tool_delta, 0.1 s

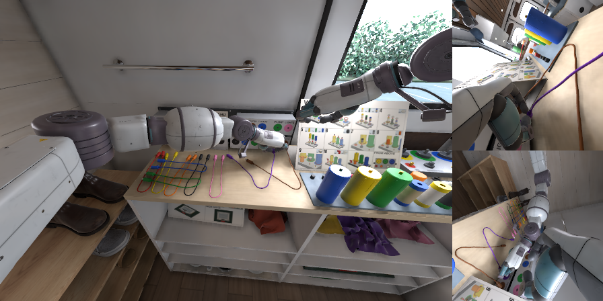R 278 200 445, 6 77 64, -100 1 8, 14, tips 24 34 133, 26 82 135, 9 54 93. L 225 415 585, 31 80 51, -95 27 15, 0, tips 24 -45 133, 27 -72 135, 9 -56 78. Base. Head 0 35. Camera 453, 0 58 81, 100 0 0

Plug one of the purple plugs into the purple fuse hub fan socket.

R500500500500500500501t500500500i500500500m500500501 L503494493510510489500t502487493i502512493m500500501 B500500500
